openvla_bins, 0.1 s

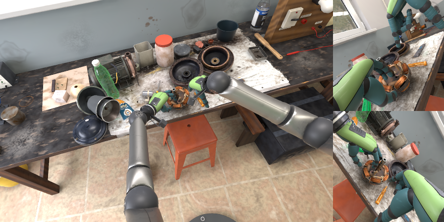R 138 -62 829, 21 46 86, -56 -66 50, 70, tips 15 -12 123, 16 101 125, 6 44 74, -10 40 66, -22 39 59. L 23 -36 913, 47 13 87, -32 95 3, 37, tips 15 -21 124, 24 -73 126, 6 -73 125, -10 -40 66, -21 -39 59. Camera 779, -5 -57 -82

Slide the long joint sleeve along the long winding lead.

136 129 119 128 128 128 185 128 128 128 128 128 128 128 128 128 128 128 128 128 128 128 126 127 117 128 128 128 99 128 128 128 128 128 128 128 128 128 128 128 128 128 128 128
